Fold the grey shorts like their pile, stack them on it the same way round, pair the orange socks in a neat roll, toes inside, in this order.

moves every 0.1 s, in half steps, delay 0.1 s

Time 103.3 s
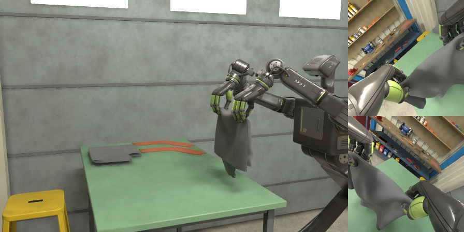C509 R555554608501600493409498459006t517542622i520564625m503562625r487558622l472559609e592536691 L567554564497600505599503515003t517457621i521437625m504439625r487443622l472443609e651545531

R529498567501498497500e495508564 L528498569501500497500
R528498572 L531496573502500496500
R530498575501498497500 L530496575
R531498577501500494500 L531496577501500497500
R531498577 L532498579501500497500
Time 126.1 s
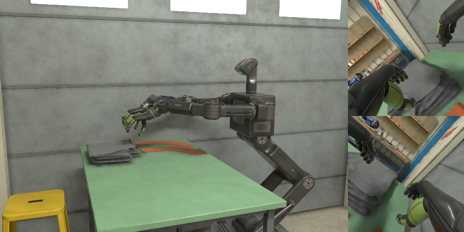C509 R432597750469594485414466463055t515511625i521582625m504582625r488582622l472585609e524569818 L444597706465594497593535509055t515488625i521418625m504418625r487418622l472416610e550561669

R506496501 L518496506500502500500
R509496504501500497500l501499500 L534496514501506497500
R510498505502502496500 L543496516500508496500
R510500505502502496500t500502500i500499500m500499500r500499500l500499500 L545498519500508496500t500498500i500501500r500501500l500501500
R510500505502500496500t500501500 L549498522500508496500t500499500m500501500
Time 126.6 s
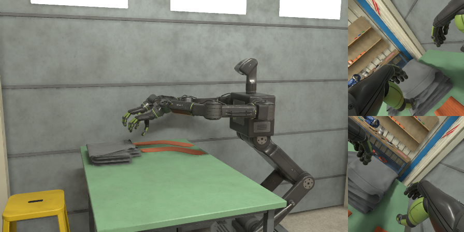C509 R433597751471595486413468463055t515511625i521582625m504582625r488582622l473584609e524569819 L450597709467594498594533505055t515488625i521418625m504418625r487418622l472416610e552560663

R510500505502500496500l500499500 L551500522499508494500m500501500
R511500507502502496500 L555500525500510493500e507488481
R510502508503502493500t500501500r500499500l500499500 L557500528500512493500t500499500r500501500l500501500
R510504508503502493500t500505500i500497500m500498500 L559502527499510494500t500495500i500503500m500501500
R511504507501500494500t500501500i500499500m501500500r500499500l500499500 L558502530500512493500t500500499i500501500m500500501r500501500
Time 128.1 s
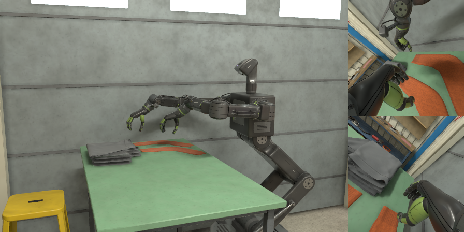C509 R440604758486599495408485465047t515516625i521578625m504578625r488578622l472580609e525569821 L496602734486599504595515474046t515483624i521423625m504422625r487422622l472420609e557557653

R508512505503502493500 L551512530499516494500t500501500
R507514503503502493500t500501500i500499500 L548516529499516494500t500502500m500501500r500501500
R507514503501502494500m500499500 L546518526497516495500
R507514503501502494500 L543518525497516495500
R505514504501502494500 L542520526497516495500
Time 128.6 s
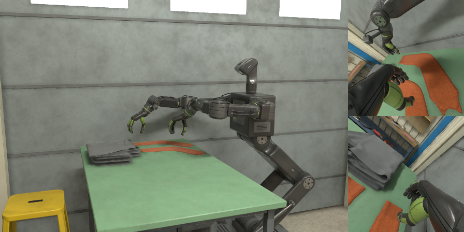C509 R441609759492600497406492466046t515517625i521577625m504577625r488578622l472580609e525570820 L509606741492600503591509459045t515483624i521423626m504423625r487422622l472420609e556558655

R504514502502502496500r500499500l500499500 L538520524499516494500i500501499
R506516501502502496500 L536522520499514494500
R504516500503500493500 L533522520497512495500
R504514500 L530520519497512495500
R504512500502502496500 L528516518498512497500e495504510
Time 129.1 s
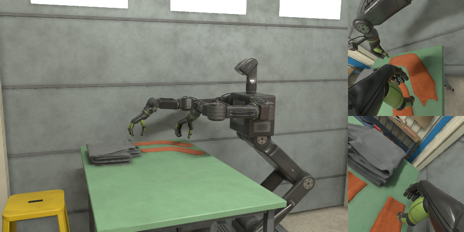C509 R442614760498600499406497467045t515517625i521577625m504577625r488577622l472579609e524571819 L519613748497600501585503447045t515483624i521424625m504423625r487422622l472420609e554561658

R503510501 L524514516499510498500e496500509
R502508499501500497500e498500492 L519512512499508498500
L513508506
L506498501502502499500
hold
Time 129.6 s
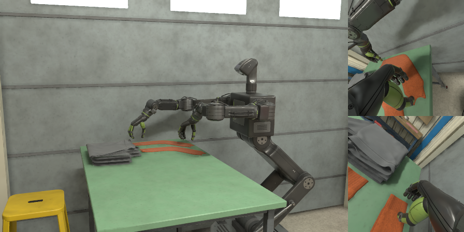C509 R442616761500600500405500467045t515517625i521577625m504577625r488577622l472579609e524571818 L523616751499600500581500441045t515483624i521424625m504423625r487422622l472420609e553561660

hold
hold
hold
R503502498 L502504499
R502510496 L502510499
R501516494 L502516499
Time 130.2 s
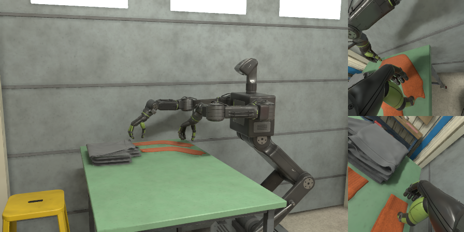C509 R442618760500600500405500467045t515517625i521577625m504577625r488577622l472579609e524572818 L523617751500600501581500441045t515483624i521424625m504423625r487422622l472420609e553562660

R501516494 L500518500
R502516492500502500500 L500520500497498499500
R502518492 L502518499
R503516493 L502516499500500500500
R502512496 L502512499
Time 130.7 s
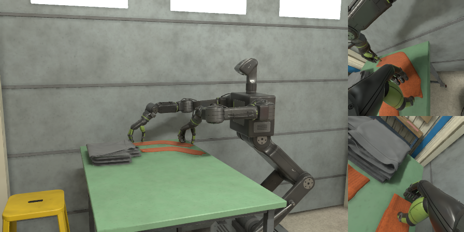C509 R442623759500600500405500468045t515517625i521577625m504577625r488577622l472579609e524574816 L523623751500600499581499441045t515483624i521424625m504423625r487422622l472420609e553566661

L502506499
hold
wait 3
R502498499 L503500498
R502502499 L503502498
R503504498 L502502499
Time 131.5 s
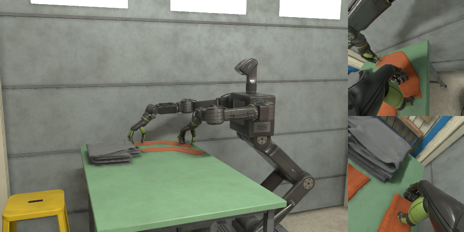C509 R442624759500600500405500468045t515517625i521577625m504577625r488577622l472579609e524575816 L523624751500600500581500441045t515483624i521424625m504423625r487422622l472420609e553567660

R503504498 L502504499
R503502498 L502504499
R502502499 L503504498
R502502499 L503504498
R502504499 L503504498
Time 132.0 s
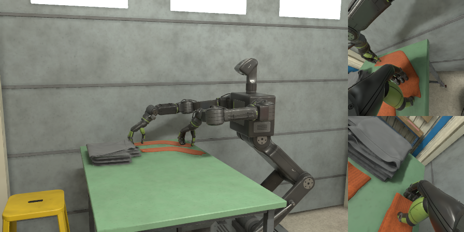C509 R442626759500600500405500468045t515517625i521577625m504577625r488577622l472579609e524576816 L523625751500600500581500441045t515483624i521424625m504423625r487422622l472420609e553568660

R504504500t500504500i500498500m500499500r500494500l500494500 L502506499t500497500r500506500l500506500
R504504500t500512498i500494499m500497499 L500504500t501490499i500504500m500502500
R506506501t502522495i500489498m500494498 L500504500t500498500i500500501m500500501
R506506501t503529492i499485497m500491498r500497500l500497500 L498504501t501489498i500506500m500504500r500502500l500502500
R506504501t502524492i499486497m500491498r500496500l500496500 L498504501t502478494i499513498m500507499r500502500l500503500
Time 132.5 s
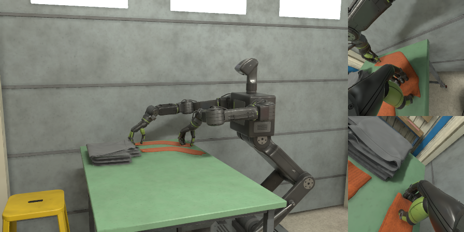C509 R443626759500600500405500468023t516532622i521568624m504572624r488571622l472573609e524576816 L522625752500600500581500441037t515478624i521426625m504425625r487428622l472426609e553568661

R506500501t501511497m500493500r500495500l500495500 L498506501t503469490i499518496m500510498r500503500
R507500500t499501501i500496500m500495500r500494500l500494500 L500504500t502475491i500516496m500510498r500505500l500504500
R507502500t499496503i500498501m500498501r500495500l500494500 L503502501t500490497r500506500l500506500
R507504500t499495503m500499501r500495500l500495500 L501502502t499499501i500506499m500504500r500506500l500507500
R507506500502500499500t499494503i501499501r500496500l501496500 Lt499504503i500504500m500501501r500505500l501506500
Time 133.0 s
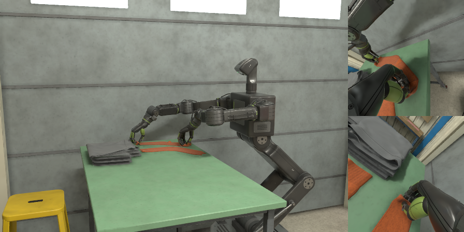C509 R443626759499600499405499468004t516543620i520561624m504563624r488563622l472565609e525577818 L522626752500600500581500441000t518451617i521439623m504438623r487435622l472433609e552568662

R508506502t499495502m500499500r500496500l501497500 L498504501t498505503m500501501r500505500l501504500
R510506501t499495502m500499501l500497500 L498506501t498507503i500502500m500500501l500503500
Rt500498501i500498500m500498501r500498500 L498506501r500503500l500503500
R508506502m500498500r500498500l500498500 L498504501t498507503m500500501
Rt500504499i500496499m500497499 L498504501t499501501i500504499m500501500
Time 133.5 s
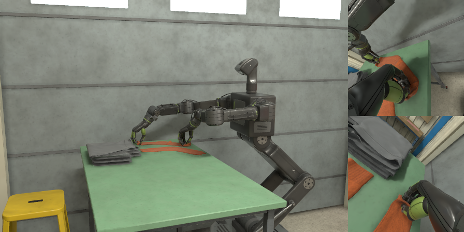C509 R444626759499600500405499468007t516539622i521560625m504562625r488558622l472560609e525577819 L521626753500600500581500441000t517455619i521442624m504440624r487441622l472439609e552568662

R507506503t501507498i500494498m500496499r500498500l500498500 L498504501t501492497i500506498m500502499
R508506502t501513495i499491497m500495499 L500504500t502482492i500510497m500504499r500501500l500501500
R508506502t502515494i499490497m500495499 L498504501t502482492m500504499
R508506502t503521489i499486494m500493497r500499500l500499500 L498504501t503478489i499512495m500505499r500502500l500501500
R508506502t503522489i499485494r500498500l500499500 L498504501t503484492i499512495m500505499r500502500l500502500
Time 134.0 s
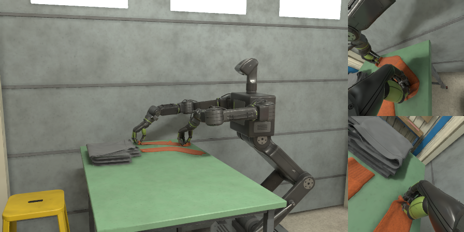C509 R445626760499600500405499468000t516543621i521558624m504558624r488556622l472558609e525577820 L520626754500600500581500441000t516450618i521446623m504444622r487443622l473441609e552568663

R508506502t503524488i499483494m501492497l500498500 L498504501t504483491i499513495m500505499r500503500l500503500
R508506502t504525487i500483493 L498504501
R507506503i500481493m501492497r500498500l500498500 Lt505483491i498514495m501505499r500502500l500502500
Rt504526486i499481492m500491496 Li497514494m501505498r500502500l500502500
R502498499500500500500l500498500 L502498499500500500500t501510506i498499502m500500502r500506500l500505500
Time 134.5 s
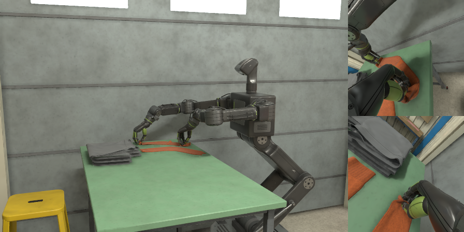C509 R446626760499600500405499468000t516544621i522558625m504557625r488553622l472555609e526577821 L519626754500600500581500441000t514448618i522447624m504447623r487446622l472444609e552568664

Ri498481492r500499500 Lt501509506i499500502m500501502r500506500l500505500
Rt504526486m501491496 Lt501507505i501503501m500502502l500505500
Lt501503503i500506500m500504501
Ri499480492r500499500 Lt501501502i500507499m500505500
Rt504527486 Lt501500501i499508498m500505499
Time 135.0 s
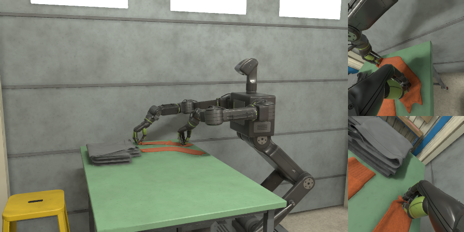C509 R446626760499600500405499468000t516544622i521558625m503556625r488552622l472554609e526577821 L519625754500600500581500441000t514453623i522446627m504449626r487453622l472451609e552568664

Lt502490496i498512496m500505497
Rm501491496r500499500l501499500 Lt504476488i497519492m501509495
Rt503526485m501490496 Lt506467481i497524489m501511494
Lt506469482m501511494
Rt503527485r500499500l500499500 Lm502511494
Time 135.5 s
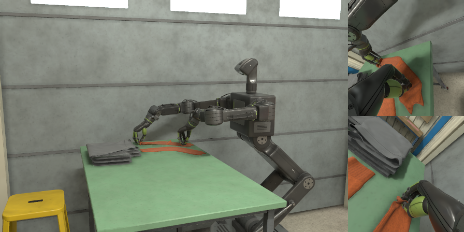C509 R446626760499600500405499468000t516546622i525556625m504555625r488551622l473553609e526577821 L519625754500600500581500441000t513448622i523450625m502451625r487453622l472451609e552568664

Lt506472484
Ri494481491
hold
Ri493481492m501490495
Ri491484493
Rm501489495r500499500l500499500
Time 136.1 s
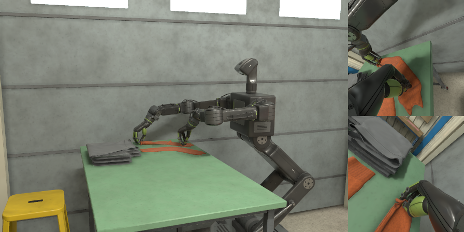C509 R446626760499600500405499468000t516547621i529553625m504556625r488550622l472552609e526577821 L519625754500600500581500441000t513447622i522451625m502452625r487453622l472451609e552568664

Ri493483492
Ri497480491
hold
hold
hold
hold
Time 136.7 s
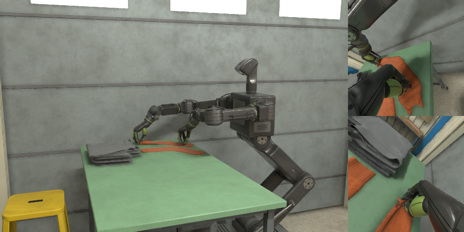C509 R446626760499600500405499468000t513548621i522556626m504556626r488549622l472551609e526577821 L519625754500600500581500441000t513447622i522451625m502452625r487453622l472451609e552568664

hold
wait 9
L502496499
L503490498t506474485
L503484498501500502500t505483491i498513494m503506496r500498500l500497500
L502482499502500503500t503500499i499504498m502501498r500495500l500495500
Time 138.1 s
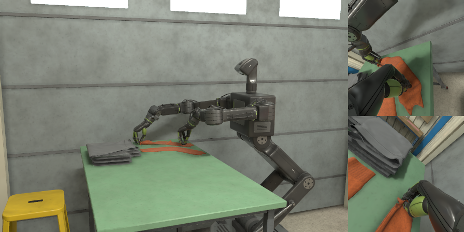C509 R446626760499600500405499468000t513548621i522555626m504556626r488549622l472551609e526577821 L519624754500600500581500441000t514446622i524451625m503452625r487452622l472450609e552567663

L499488498t502516502i498490500m501489500r499484502l500487500
L499494498t500515503i497493501m500495500r500494500l500495500
Lt501522504i498490500m500492500r501492499l500491500
L500496500501500502500t500519504i499492501m500492501r501498499l501496500
Lt500526504i500487501m500488501r500492499l500493500
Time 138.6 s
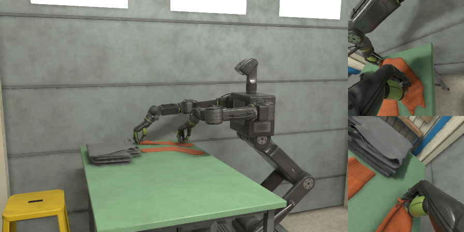C509 R446626760499600500405499468000t513548621i522555626m504556626r488549622l472551609e526577821 L518622754498600501581502441004t515461623i522442625m504443624r488440622l472438609e552567663

Lt500510501i500494501m500493501r500496500l500496500
L499498498t500510500i500491500m500490501r500491500l500491500
L499498498501500502500t500505500i500494500m500494500r500494500l500493500
L500500500t501507501i499493500m500492500r500492500l500492500
L502502499t501505501
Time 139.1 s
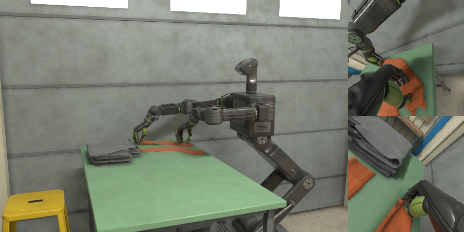C509 R446626760499600500405499468000t513548621i522556626m504556626r488549622l472551609e526577821 L518622754497600502581503441032t514476624i522429626m504430625r487429622l472427610e552567663

L499502498t501506500i499494499m500494500r500494500l500494500
L499502498i500496500
L502504499501500502500t500506500i500494500m501495500r500495500l500494500
L502504499
Lm500497500
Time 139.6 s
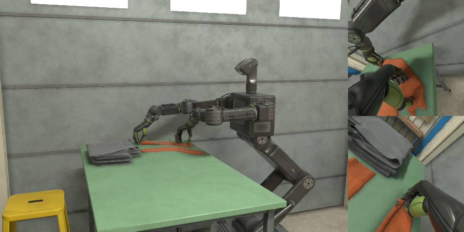C509 R446626760499600500405499468000t513548621i522556626m504556626r488549622l472551609e526577821 L518624754497600502581504441048t515485624i521421626m504422625r487421622l472419610e552568663

Lr500499500
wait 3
L502500499
L502504499
L502506499
L502506499
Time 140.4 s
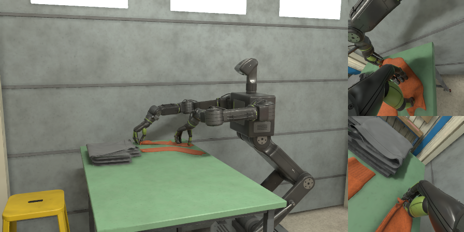C509 R446626760499600500405499468000t513548621i522555626m504556626r488549622l472551609e526577821 L517625754497600502581504441050t515486624i521421626m504420625r487420622l472418610e552569663

L502506499
L502506499
L502508499
hold
L502506499t500496500i500502500m500501500r500506500l500506500
Lt501489499i500505499m500503499
Lt501483498i500508499m500504499
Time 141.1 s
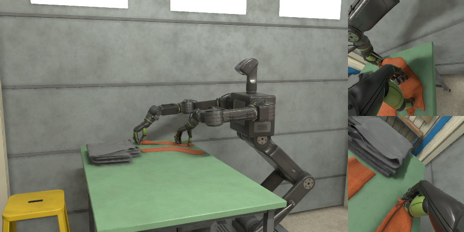C509 R446626760499600500405499468000t513548621i522556626m504556626r488549622l472551609e526577821 L517625754497600502581503441047t515484624i521423625m504422625r487425622l472423610e552569663

Lt501484498i500508499m500504500r500502500l500502500
Lt501489498i500507499m500505500r500503500l500504500
Lt500497500i500504500m500505500r500505500l501505500
L502504499t500502501r500505500l501505500
Lt500504502i500500501r500505500l500504500
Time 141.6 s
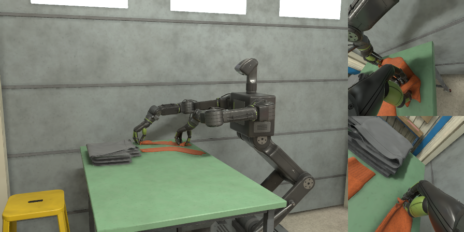C509 R446626760499600500405499468000t513548621i522556626m503556626r488549622l472551609e526577821 L517626754497600502581504441023t516469622i521432624m504429624r487431622l473429610e552570663

L503506498l500504500
Lt500504501m500501500r500503500
Lt500505501i500499500r500501500l500501500
Lt499508501i500497500m500499500r500497500l500496500
Lt499510502i500495501m500497501r500492500l500492500
Lt499511502i500495501m500497501r500492500l500492499
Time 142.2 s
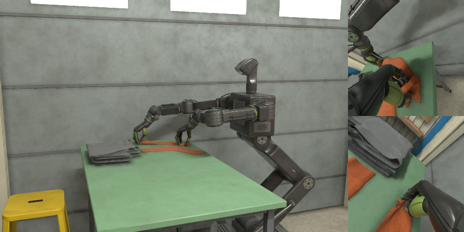C509 R446626760499600500405499468000t513548621i522555626m504556626r488549622l472551609e526577821 L517626755496600502581504441027t515471623i521429625m504428625r487431622l472428610e552570663

Lt500511502i500496500
Lt500512502l500498500
Lt500512502
Lt500512501
L503508498t500510501i500502500m500501500r500502500l500502500
Lt500504501i500501500r500505500l500504500
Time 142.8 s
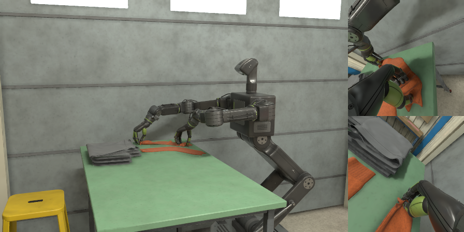C509 R446626760499600500405499468000t513548621i522556626m504556626r488549622l472551609e526577821 L517625755497600502581504441037t515479624i521426625m504426625r487426622l472423609e552569663

Lt501495500i500502500m500502500r500505500l500506500
L505506497t501489498i500504499m500502499
Lt502482496i500508499m500504499
Lt502481495i500509498m500505498r500502500l500501500
L502504499t502484495i500509498m500506499r500502500l500502500
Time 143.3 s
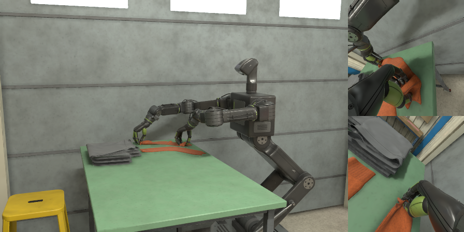C509 R446626760499600500405499468000t513548621i522555626m503556626r488549622l472551609e526577821 L517626754497600502581504441019t516465621i521433624m504430624r487431622l472430609e552570663

Lt501493498r500504500l500503500
L502504499t500501501i500502500r500504500l500504500
Lt499506503i500499501m500501501l500504500
L503506498t499507503i500498501r500503500
Lt499507503i500497501l500502500
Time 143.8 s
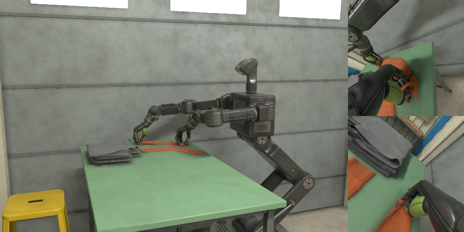C509 R446626760499600500405499468000t513548621i522556626m503556626r488549622l472551609e526577821 L517626755496600502581505441009t516461621i521438623m504436624r488437622l472435609e552570663

Lt499506502r500502500l500502500
Lt499507502i500497501m500499501
Li500497501l501500500
Lt499508502r500497500l500497500
Lt499509503i500499501r500496500l500496500
Lt499511503m500499501
L503508498t500504502i500498501r500502500l500502500
L503508498t501495499i500502500m500502500r500504500l500504500
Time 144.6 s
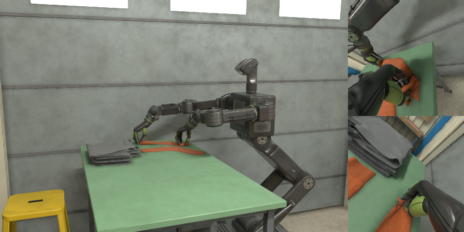C509 R446626760499600500405499468000t513548621i522556626m503556626r488549622l472551609e526577821 L517626755496600502581505441015t515465623i521436625m504435625r488435622l472433609e552570663

Lt502487496i500507498m500504499
L502506499m500505499
Lt501487496i500508498m500505499r500502500l500502500
Lt501491497
L503506498t502485493i500509497m501505498r500502500l500502500
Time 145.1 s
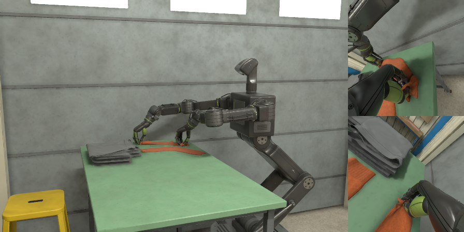C509 R446626760499600500405499468000t513548621i522555626m503556626r488549622l472551609e526577821 L516626755496600502581505441001t516456621i521440624m504440624r488440622l472438609e552570663

Lt501486494m501505499r500502500l500502500
Lt502483492i499511496m500505498
Lt502482491i499512496m500505498
Lt503478488i499515495m500507498r500501500l501501500
L502506499t503477488
Lt503476487i500516494r500502500l500501500
Li500517494m500507497l500502500
Lt503475487r500502500
hold
Lt503475486i498518493m501508497l500501500
Lr500501500
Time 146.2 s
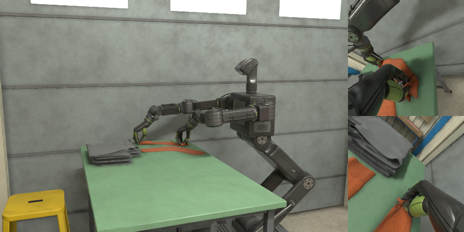C509 R446626760499600500405499468000t513548621i522555626m503556626r488549622l472551609e526577821 L516626755496600503581505441000t517454621i522440625m504443624r488445622l472444609e552570663

Ll500501500
L502506499
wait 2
L503506498i498519493r500501500
hold
Lt503474486
Lm500508497l500501500
hold
R502496499 L503502498i498520492r500501500
R502488499499500503500 L503496498t503473485m501509496l500501500
R503480498499500506500 L502488496500500500500i497520492
R505472497499500506500 L504480495r500501500
R506470494499500506500 L505474492501500502500
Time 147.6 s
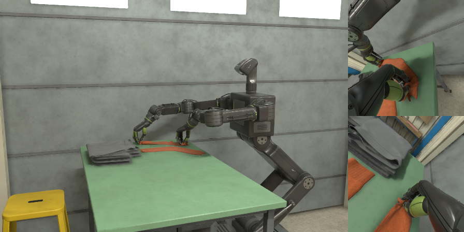C509 R446624760497600499405497468000t513548621i522556626m503556626r488549622l472551609e526576823 L516624754496600503581504441000t517453621i523440626m504444625r488447622l472445609e552569663

R506472491497502507500 L504474491
R506474491497502507500 L503474489501500502500
R508474490500500507500 L504476488
R509476488500500507500 L508478486
R509480485498502508500 L507480481501500502500
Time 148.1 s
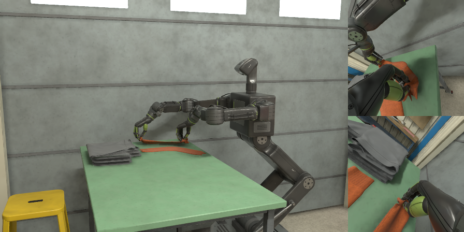C509 R447617758491600497405491469000t513548621i522556626m503556626r488549622l472551609e526574824 L517618752495600503581506441000t516453621i523440626m504444625r488448622l472445609e553566660

R510480482496502509500 L507482477
R513482476496502509500 L509482473502502499500
R514482470498502508500 L510480466
R516484465498502508500 L511482460501502502500e520486464
R518484461496502509500 L513484457
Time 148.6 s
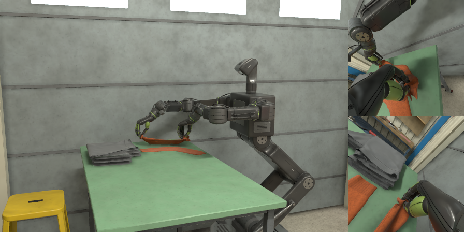C509 R450613752483598495406482471000t513548621i522556626m503556626r488549622l472551609e526574824 L519613745495600504580507441000t516453621i523440626m504444625r488448622l472445609e557563651

R518488461497502511500 L515486456
R518490461499502510500 L513490457
R516492462498502508500 L513492459
R514496466498502508500e495498484 L514494461500502500500
R513498468497500507500e495500484 L513498464
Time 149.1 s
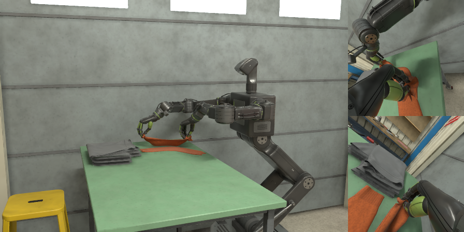C509 R454610741475596493407474474000t513547621i522556626m503557626r488549622l472551609e525575819 L522611734494600505580508440000t516453621i523440626m504444625r488448622l472445609e565562641

R513498471499500506500 L512500467
R513500471 L512502469
R512504474499500503500 L509504469500502500500
R512506474499502503500 L510506470
R511506477499502503500 L511506472e522502479
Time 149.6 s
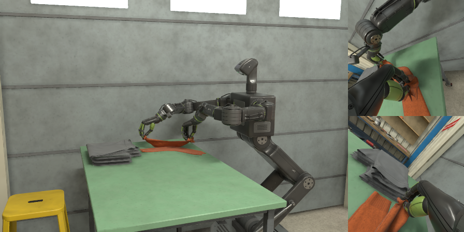C509 R457611733471595492408470474000t513547621i522556626m503557626r488549622l472551609e524577815 L524612724494600505579508439000t516453621i523440626m504444625r488448622l472445609e572563633

R510504478499500503500 L510506475e522496479
R509506480499500503500 L510508475
R509508480499500503500 L510510478500502500500
R507506481499500503500 L509508480
R507510484499502503500 L507510481
